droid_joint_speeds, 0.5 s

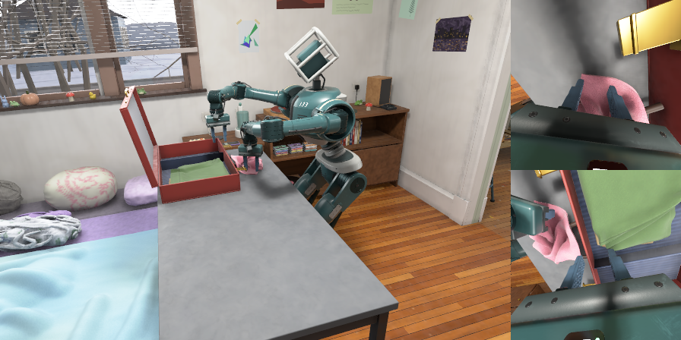R joints 103 28 -92 87 -79 95 -30, 494 -110 163, 0 -1 -100, 100 0 0, 44. L joints 94 15 -104 107 91 -77 -29, 367 -4 26, 0 0 -100, 86 -51 0, 44. Torso joints 287. Base. Camera 742 1424 666, -24 -88 -40, -96 29 -5

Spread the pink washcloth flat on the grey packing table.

[0.00, 0.00, 0.00, 0.00, 0.00, 0.00, 0.00, 0.60, -0.04, -0.01, -0.03, -0.01, -0.04, 0.03, 0.00, 0.60, 0.000, 0.000, 0.000, 0.000]
